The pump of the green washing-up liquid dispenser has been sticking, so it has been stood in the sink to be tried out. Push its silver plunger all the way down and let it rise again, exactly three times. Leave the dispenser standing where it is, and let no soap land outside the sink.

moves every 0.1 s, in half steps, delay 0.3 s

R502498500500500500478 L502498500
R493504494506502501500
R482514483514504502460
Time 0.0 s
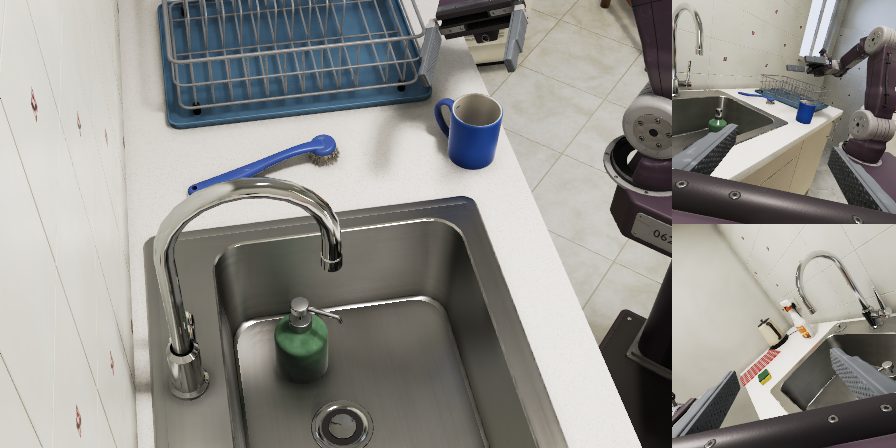C548 R542710507478508403412541524110e604677540 L623732413433513573574500567110e685698420

R469528469524508502471
R457542460533512500474
R453550457537516501500
R453554459537516501478
R454558461535516499500 L502500500
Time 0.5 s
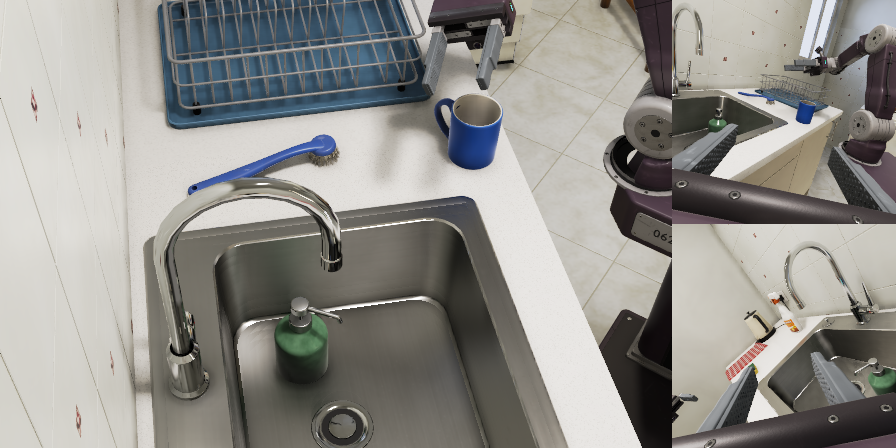C548 R535715501473523407413536534044e605676536 L623731413433514573574500567110e685698420

R454560461533516498478
R458560462533516498500
R458560464532514498500
R459560467530514497500
R459562467528516495500
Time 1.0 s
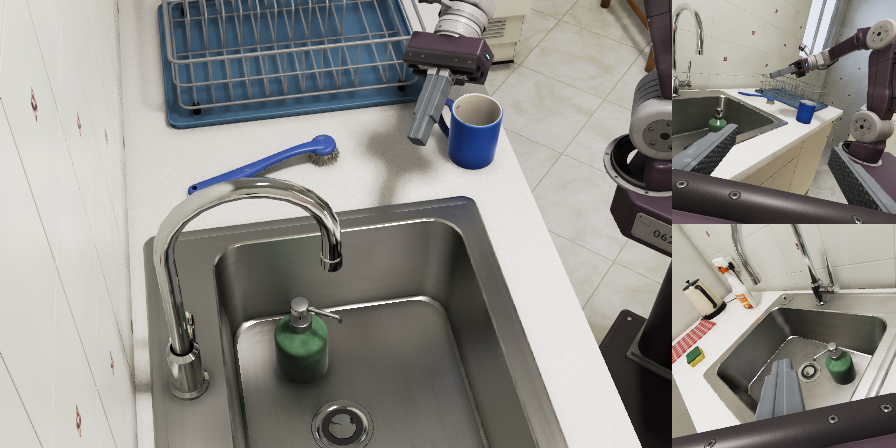C548 R523731490463550422419523553000e607675530 L623732413433514573574500567110e685698420

R459562465528516495500
R458560464526516494500
R457558466524516496500
R457556466522516495500
R455554466520516495500
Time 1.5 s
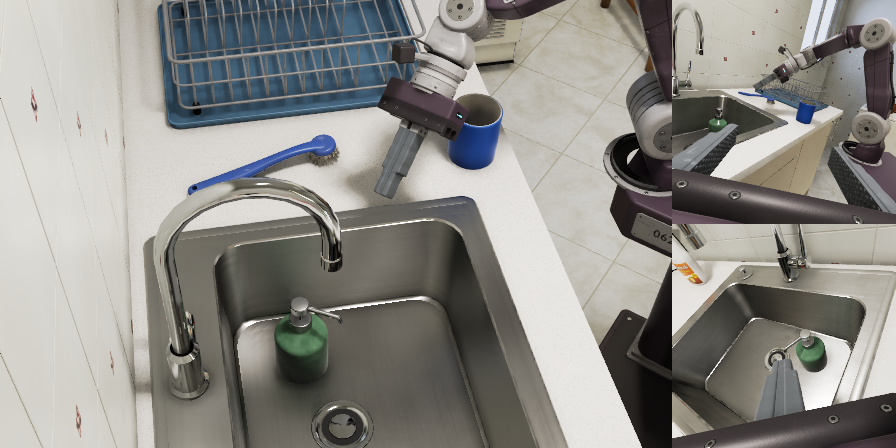C548 R512747480458569442427512567000e600677525 L623732413433514573574500568110e685698420

R452552463518516494500
R453546465516514496500
R457538468514514495500
R463528476509512496500
R471520482507510498500
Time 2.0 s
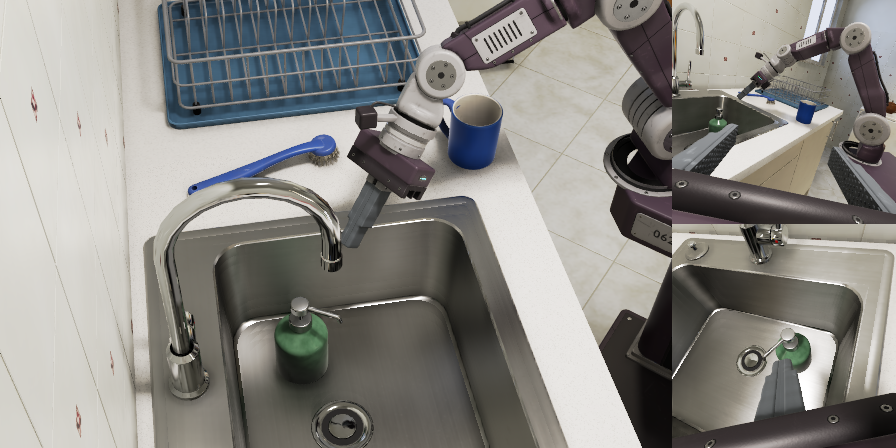C548 R500761471456581461437503577000e587683515 L623732413433514573574500568110e685698420

R482512489504506499500
hold
hold
hold
hold
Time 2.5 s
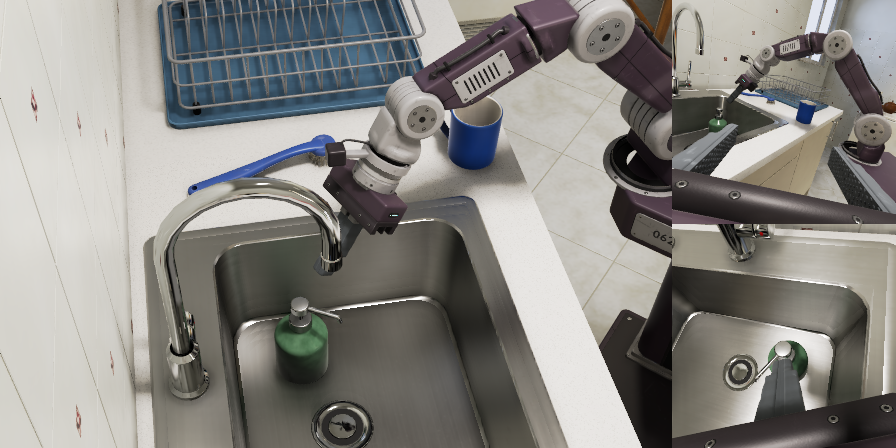C548 R493767467456584469442500581000e580689510 L623732413433514573574500568110e685698420

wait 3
R503496503
hold
hold
R499498498
R485502488
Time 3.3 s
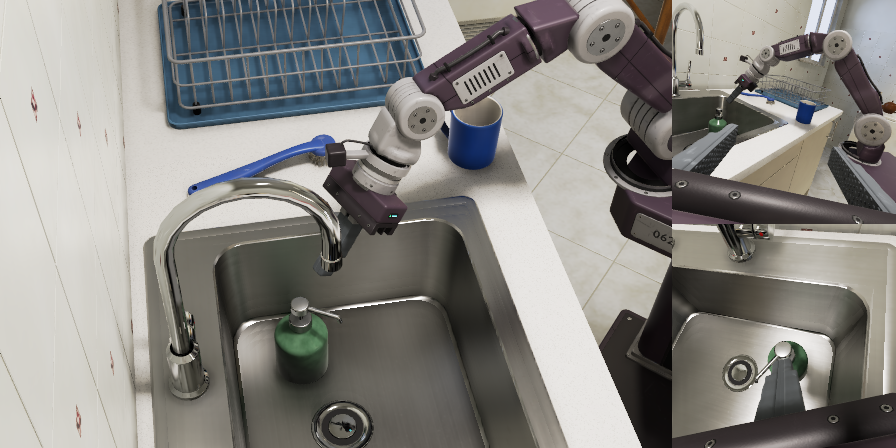C548 R493766467456584468442500581000e580689510 L623732413433514573574500567110e685698420

R471506478
R460516471
R458524471
R471530478
R485532488
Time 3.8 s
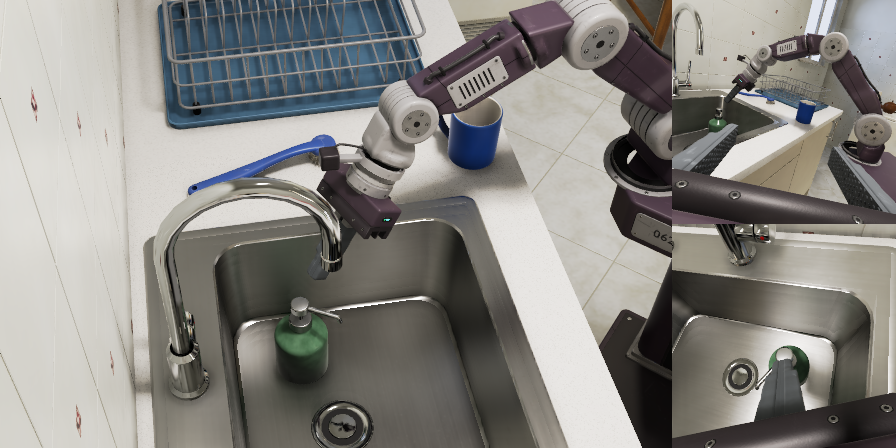C548 R489767464456584469442500581000e575695507 L623732413433514573574500567110e685698420

R495530497
R500528500
R504526501
R504524501
R504520501
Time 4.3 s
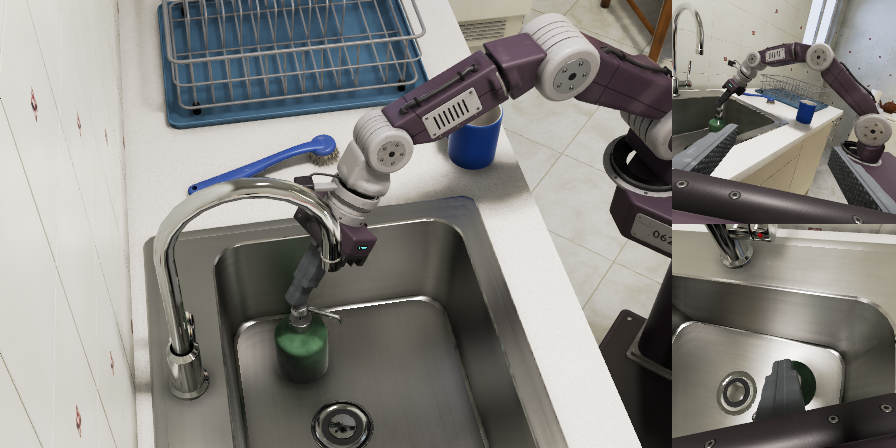C548 R483775459456584469442500581000e570701505 L623732413433514573574500567110e685698420

R504520501
R504520501
R502520500
R502522500
R502526500
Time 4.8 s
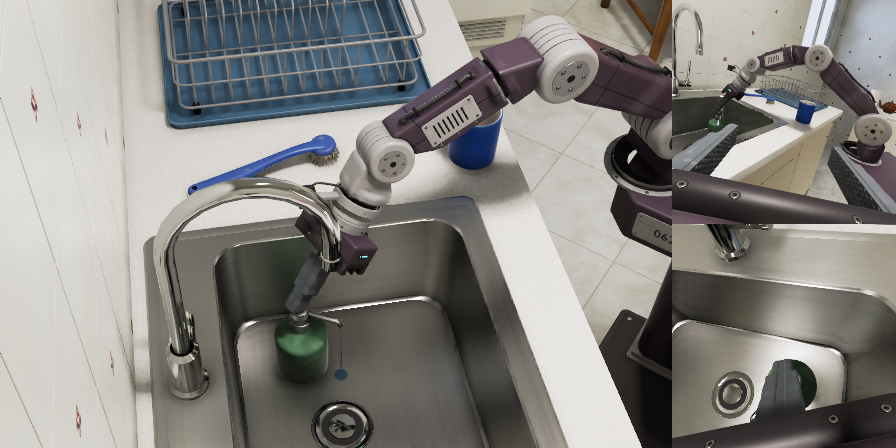C548 R483779459454583468442500582000e569702504 L624732413433513573574500567110e685698420

hold
hold
hold
R504510501
R504494501
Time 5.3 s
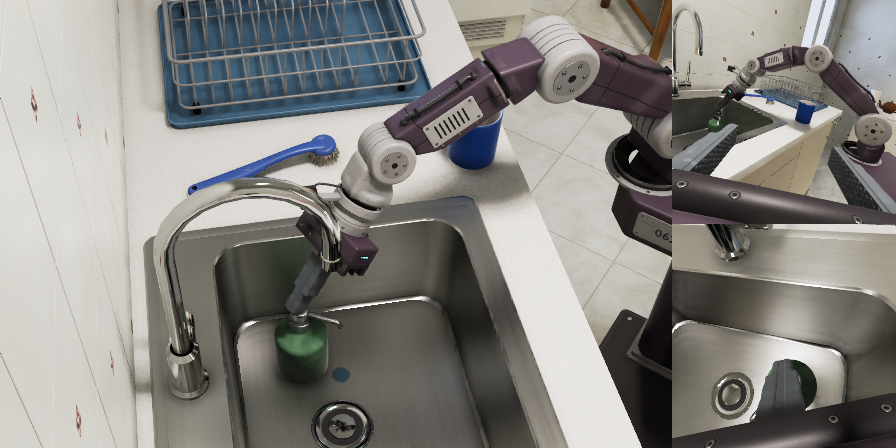C548 R483779459454583468442499582000e569702504 L624732413433513573574500567110e685698420

R502478500
R504470501
R504478501
hold
R501508502
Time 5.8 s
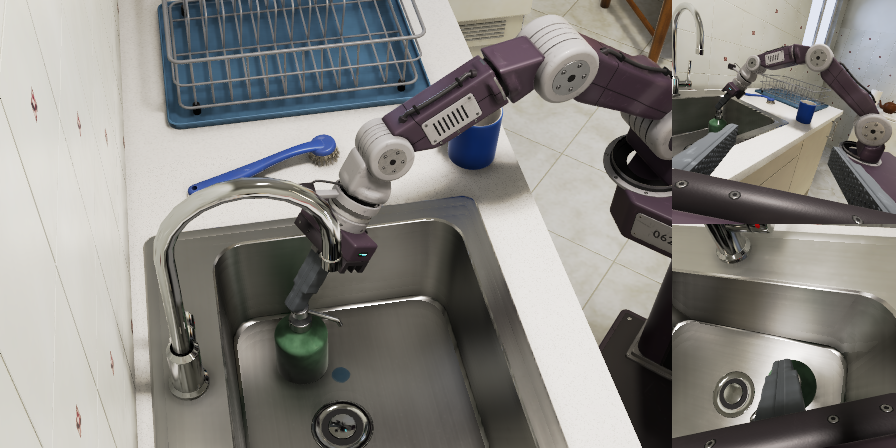C548 R483776459455584469442500582000e570701505 L623732413433514573574500567110e685698420

R501522502
R502528500
R502524500
R502522500
R502522500
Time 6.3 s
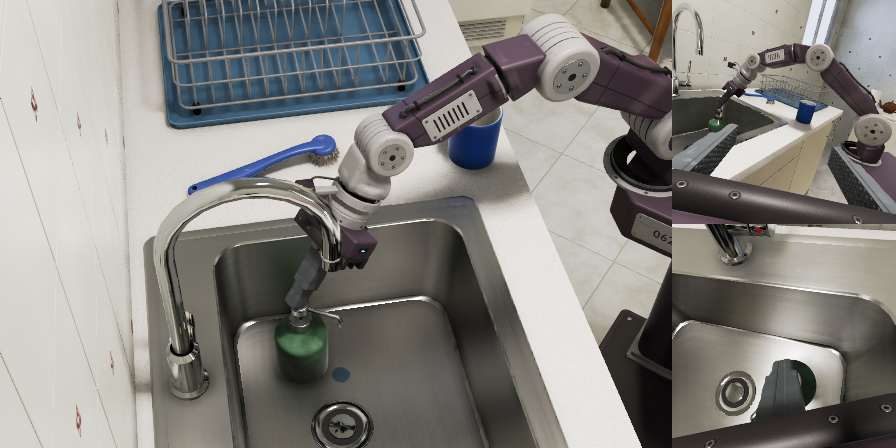C548 R483777460456584468442500581000e570701505 L623732413433514573574500567110e685698420

R502522500
R502522500
hold
R502520500
R502508500
